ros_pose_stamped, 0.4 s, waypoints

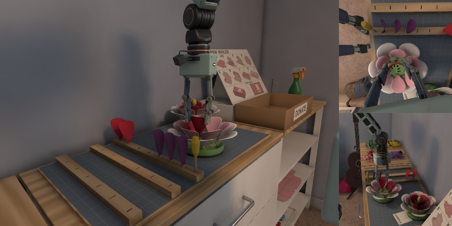R 472 -146 932, -1 3 -100, 97 25 0, 50. Base. Camera 75 369 1108, 69 -68 -25, -71 -70 -3
pose: {position: {x: 0.4720, y: -0.1460, z: 0.9325}, orientation: {x: -0.611, y: -0.792, z: -0.010, w: 0.015}}
gripper: {position: 0.0502}
base: {forward: 0.0000, left: 0.0000, turn_left: 0.000}

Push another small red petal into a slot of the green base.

pose: {position: {x: 0.4712, y: -0.1446, z: 0.9233}, orientation: {x: -0.611, y: -0.791, z: -0.009, w: 0.015}}
gripper: {position: 0.0496}
base: {forward: -0.0001, left: 0.0000, turn_left: 0.000}
